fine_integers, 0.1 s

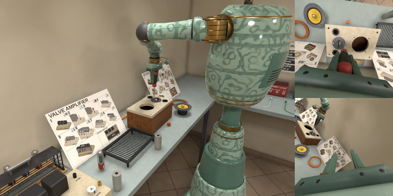R 409 -390 478, 62 77 -16, 53 -26 81, 42. L 460 193 293, 0 0 -100, -19 98 0, 29. Base. Camera -531 1053 735, 71 -58 -40, -63 -78 0
40903,-38997,47827,14201,18880,20126,4223,45952,19296,29263,-3027,31245,-2,2869,0,0,0

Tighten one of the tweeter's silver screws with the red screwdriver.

40934,-39004,47836,14203,18880,20124,4223,45988,19285,29125,5029,30990,-11,47,-5,5,1
